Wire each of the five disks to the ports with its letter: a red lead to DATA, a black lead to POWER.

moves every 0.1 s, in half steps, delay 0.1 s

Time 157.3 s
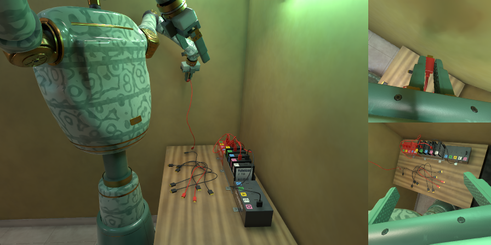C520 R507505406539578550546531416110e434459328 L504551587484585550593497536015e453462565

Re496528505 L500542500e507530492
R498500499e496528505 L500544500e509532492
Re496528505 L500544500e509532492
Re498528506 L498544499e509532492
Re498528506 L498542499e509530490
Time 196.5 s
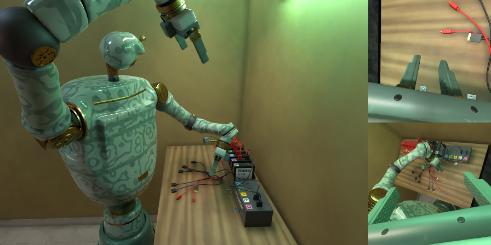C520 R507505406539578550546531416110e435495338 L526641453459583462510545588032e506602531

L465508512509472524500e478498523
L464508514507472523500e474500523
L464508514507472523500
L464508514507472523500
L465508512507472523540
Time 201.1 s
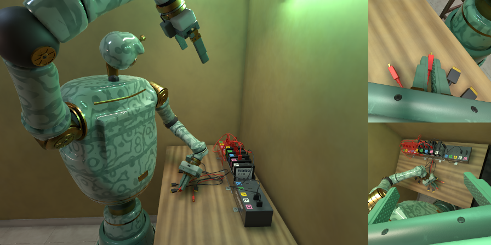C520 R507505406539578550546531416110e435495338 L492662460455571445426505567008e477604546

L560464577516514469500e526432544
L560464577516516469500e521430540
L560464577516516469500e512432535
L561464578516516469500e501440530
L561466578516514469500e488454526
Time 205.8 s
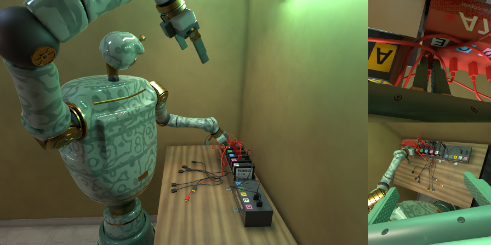C520 R507505406539578550546531416110e435495338 L567649531563578502498499600008e464602549

L515500513
L513498512
hold
hold
L500500500500498500500
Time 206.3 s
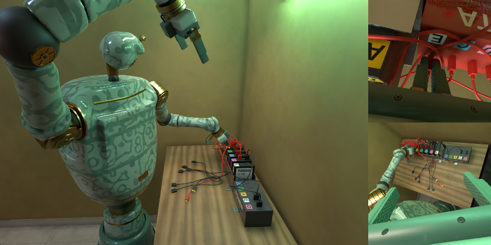C520 R507505406539578550546531416110e435495338 L569649533563578501498500600008e465602550

hold
L500506500
L500512500
L500516500
L500522500
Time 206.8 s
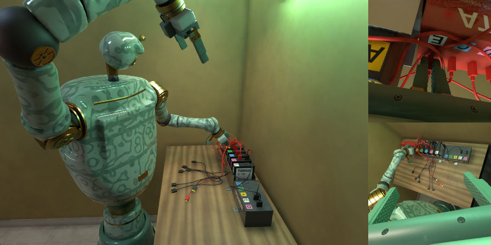C520 R507505406539578550546531416110e435495338 L569649533563577502498500600008e465602550

L500528500
L500528500
L500526500
L499526502501500504500
hold
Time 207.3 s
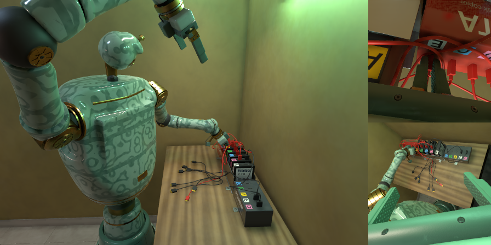C520 R506505406539578550546531416110e435495338 L569651533564577502497499600008e465603549

L500524500
L500512500
L500500500
L500498500
hold
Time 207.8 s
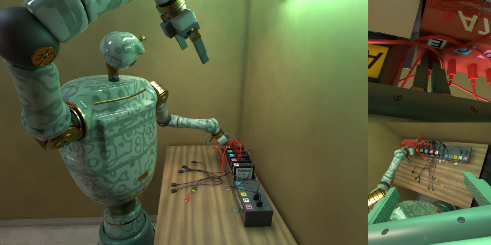C520 R507505406539578550546531416110e435495338 L569651533563578502498499600008e465603549

hold
hold
L500498500500500500511
hold
hold
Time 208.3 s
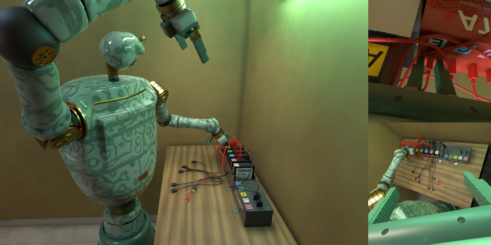C520 R507505406539578549546531416110e435495338 L569650533562578502498499600019e466603549

hold
L497496501
L485480500
L469460499
L449440495500500506500
L436432490500500515500
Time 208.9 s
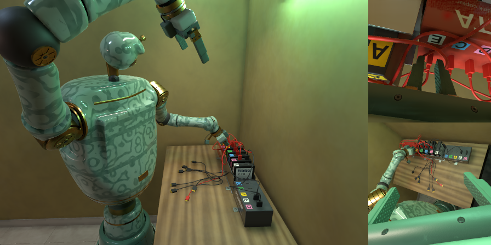C520 R507505406539578550546531416110e435495338 L568648533562578502497499600019e463601551

L440450483499498525500
L451478476498498533500
L458496474498498539500
L456500472498500539500
L452500466498500539500
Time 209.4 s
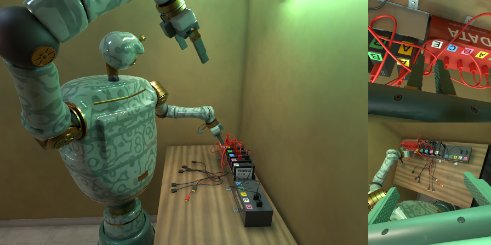C520 R507505406539578550546531416110e435495338 L554636528547588502497500600019e464590558

L446500460498498541500
L437504453498498541500
L429508446498498539500
L419518439497496537500
L412526433497496535500
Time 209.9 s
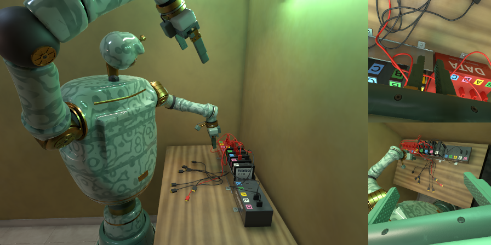C520 R507505406539578549546531416110e435495338 L538637517510599500495500600019e477578563

L411532430498496533500
L415532431498496533500e566470489
L422526440495496536500
L433520452494496538500e571476474
L446514464496496541500e550504476
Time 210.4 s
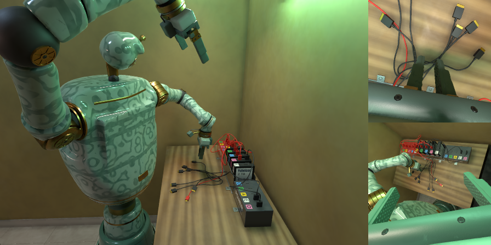C520 R507505406539578549546530416110e435495338 L518644501484599499492500600019e493569560

L457510470496498541540
L463510472496498541540
L462514473496498539540
L465520477494500538521
L467526477494500538500
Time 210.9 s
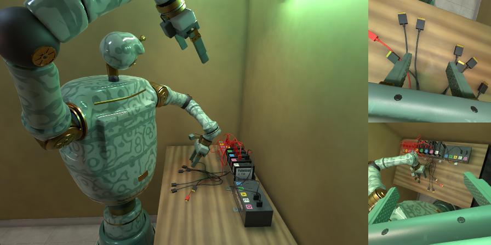C520 R507505406539578549546530416110e435495338 L504648491448585494489500599064e499579554

L469532478496498539500
L469536478496498539500
L469536478496500539500
L471534480497500537500
L478530485497500529500
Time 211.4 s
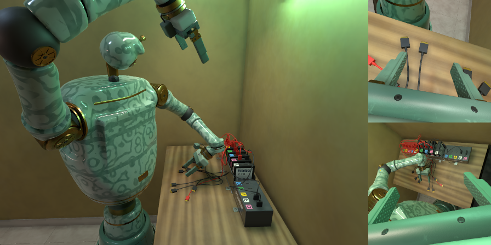C520 R507505406539578549546531416110e435495338 L496657485421561491489500599076e500594544

L485522489498500520500
L492510493499500510500
L497502497
hold
hold
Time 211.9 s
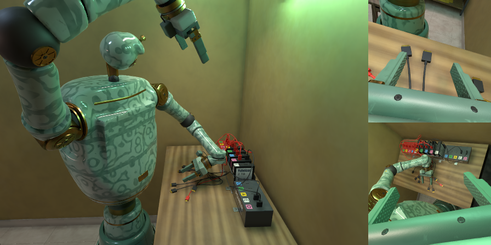C520 R507505406539578550546531416110e435495338 L492661483412547490489500599076e501601538

L487508500500500500460
L476516497500498500460
L466520496500498500476e473518498
L462524494
L460526494
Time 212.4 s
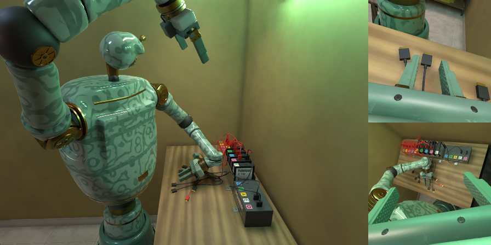C520 R507505406539578550546531416110e435495338 L487665482412547489488500599034e498603538

L462526494
L474526496
L488528498
L496522501
L500512500
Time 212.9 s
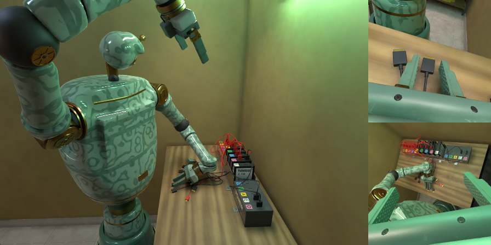C520 R507505406539578550546531416110e435495338 L480672481412547489488500599034e492607536

L500506500
L500504500501500498466
hold
hold
hold
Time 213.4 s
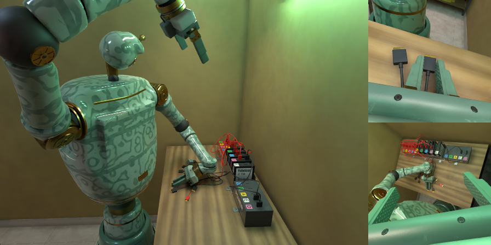C520 R507505406539578550546531416110e435495338 L480673481412547489487500599021e492608536

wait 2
L500480500497502497500
L503456499492504491500
L519440493483508486500e507472530
L536438484476510482500e513476519
L553448477472512481500e519482506
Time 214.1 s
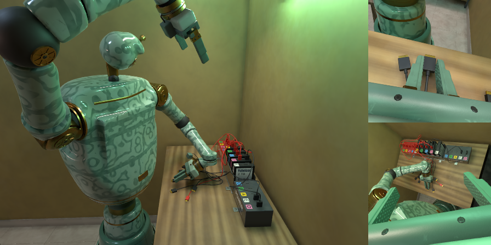C520 R507505406539578550546531416110e435495338 L483664480416553488492509599021e493604540

L563462474473514479500e523490495
L565472472473514479500e523498486
L565474472473514479500e521500486
L565472472474516477500e522502484
L565472472474516477500e521502481
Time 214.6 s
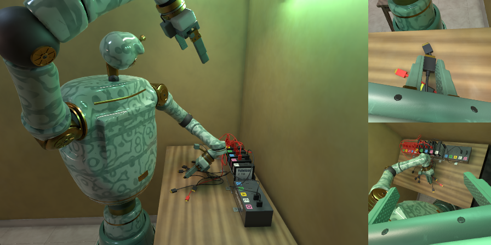C520 R507505406539578550546531416110e435495338 L500655473425564484508533594021e499601539

L565472472476516476500e521502481
L565474474476516476500e521502479
L565474472476516476500e522504477
L565474472476516476500e520504475
L563474474478518476500e519504474
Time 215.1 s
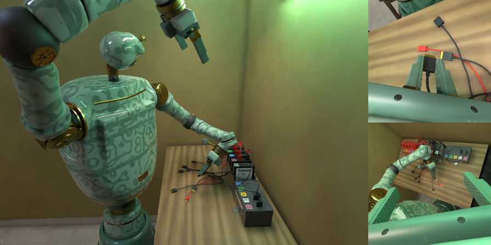C520 R507505406539578550546531416110e435495338 L517648466438575478530549582021e504602534

L560476475481518475500e517506474
L556480476481518475500
L553482479481520473500
L550484480481520473500
L548484480481518473500
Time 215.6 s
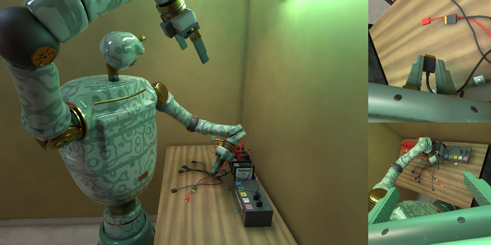C520 R507505406539578550546531416110e435495338 L532642460452584474555552565021e509603527

L547484477481520473500e503516470
L548484480483520474500e503518465
L548484480483520474500
L550484480484520472500
L548484480486520472500
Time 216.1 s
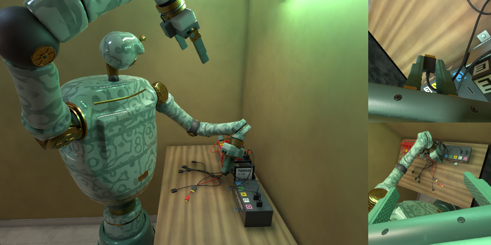C520 R507505406539578549546531416110e435495338 L544639455465588467575547547021e510607519

L548484480486520471500
L548482480488520471500e503514457
L548482480488520471500
L549482478488522471500
L548484480489522469500
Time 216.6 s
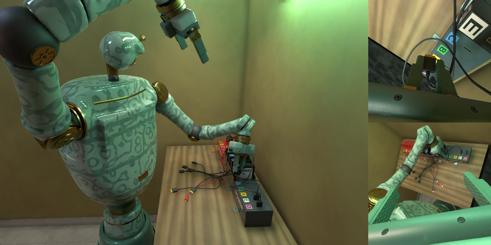C520 R507505406539578549546531416110e435495338 L558634449483590460593528524021e512610509

L548482480491520470500
L548482480493520470500e502508453
L544484480492518472500
L538488485493514477500
L542496492497508484500
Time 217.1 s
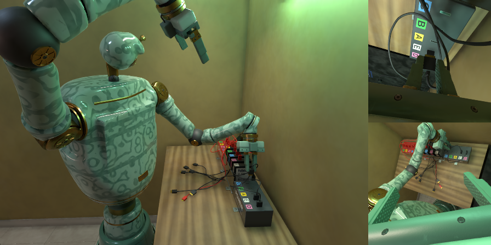C520 R507505406539578550546531416110e435495338 L570631444498589455600505505021e513611497

L544510499
L534528500
L516542497
L497546491e482516484
L485544487e475520486
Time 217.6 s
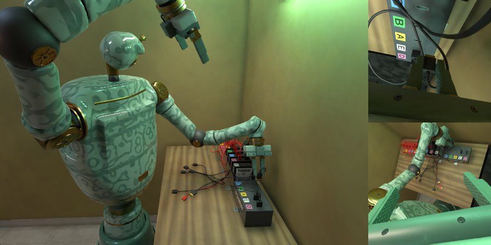C520 R507505406539578549546531416110e435495338 L578637443501589454600500502021e515610492

L474538481500500500500e472522489
L469530478
L469524478
L476518482
L487510489
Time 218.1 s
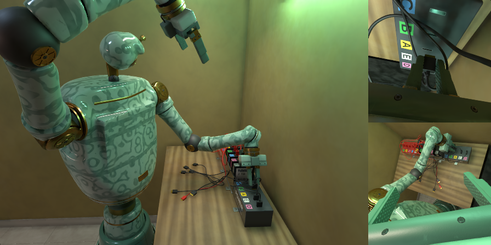C520 R507505406539578550546531416110e435495338 L572645438501589454600500502021e508616489

hold
hold
hold
L500504500498502499500
L501510498496502499500
L501512498
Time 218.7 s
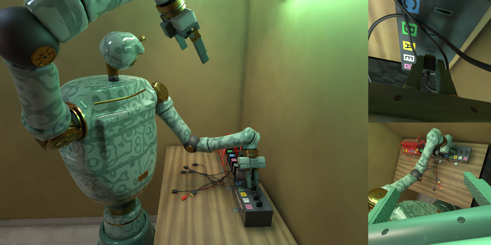C520 R507505406539578550546531416110e435495338 L571647437501589454600500502021e507617489

L501512498
L500514500
L498518499
L498518499
L498522499
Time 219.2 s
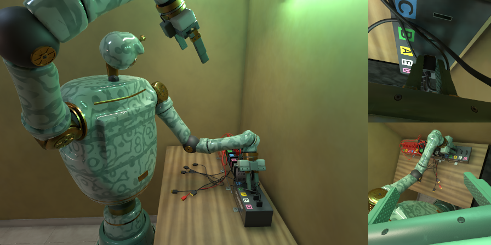C520 R507505406539578550546530416110e435495338 L571650437501588452600499501021e506617489

L500526500
L500528500
L500526500
hold
hold
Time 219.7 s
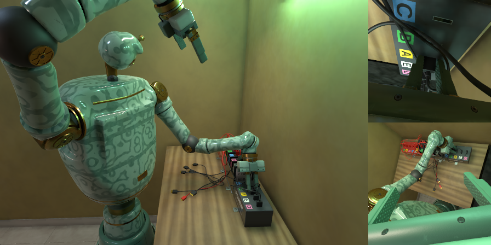C520 R506505406539578549546530416110e435495338 L571651437501587451600499501021e505617489

L498524499
L500512500
L500500500
L500498500
hold
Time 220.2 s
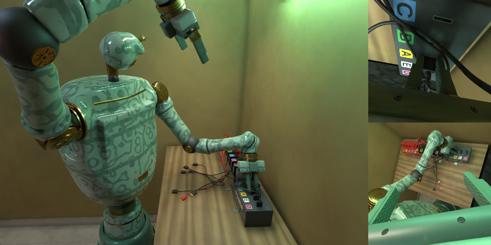C520 R507505406539578550546531416110e435495338 L571651437501588452600500501021e505617489

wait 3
L500496500
hold
hold
L500496500500500500511
hold
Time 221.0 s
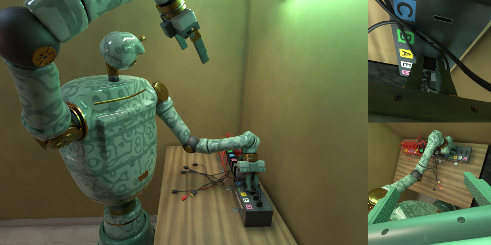C520 R507505406539578550546531416110e435495338 L571651437501588453600500501021e505617489

hold
hold
L500488506e499500497
L499466516
L494442532502498501500
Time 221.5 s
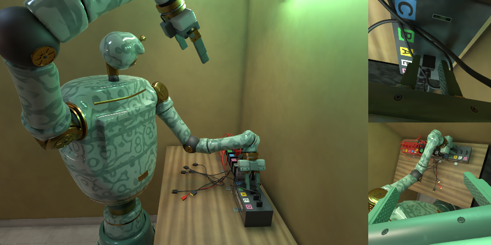C520 R507505406539578550546531416110e435495338 L571649437501588453600500501032e506617489

L487424548505496504500
L471428558512492510500
L456452561520486515500
L445474562526482519500e517468600
L439486560527482521500e519456607
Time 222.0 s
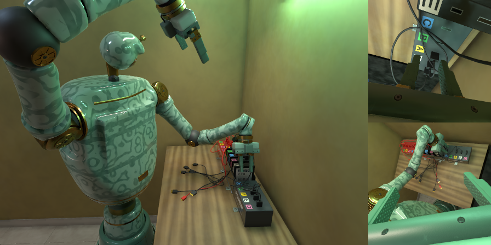C520 R507505406539578550546531416110e435495338 L565634450498593462599506510032e509614501

L436490557526482523500e518448596
L436492557528480524500e515444584
L438496556529480522500e515442574
L441502555529480522500e514444563
L442506551526482523500e510448554
